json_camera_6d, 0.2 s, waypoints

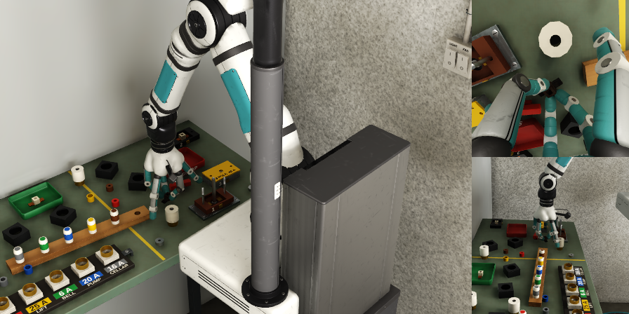R -182 97 1973, 2 82 57, -80 -33 50, 15, tips 0 -16 146, 90 -29 145, 9 12 146, -9 13 146, -95 -31 143. Base. Camera 1250, -1 -82 -57
{"arm": {"position": [-0.182, 0.097, 1.973], "rotation": [-0.595, 0.470, -0.653, -0.804, -0.325, 0.498], "gripper": 0.015, "thumb": [0.000, -0.016, 0.146], "index": [0.090, -0.029, 0.145], "middle": [0.009, 0.012, 0.146], "ring": [-0.009, 0.013, 0.146], "little": [-0.095, -0.031, 0.143]}, "base": [0.000, 0.000, 0.000]}

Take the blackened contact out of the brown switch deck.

{"arm": {"position": [-0.184, 0.115, 1.986], "rotation": [-0.593, 0.468, -0.656, -0.805, -0.330, 0.492], "gripper": 0.000, "thumb": [0.000, -0.011, 0.143], "index": [0.090, -0.029, 0.145], "middle": [0.006, 0.008, 0.144], "ring": [-0.007, 0.009, 0.144], "little": [-0.099, -0.033, 0.140]}, "base": [0.000, 0.000, 0.000]}
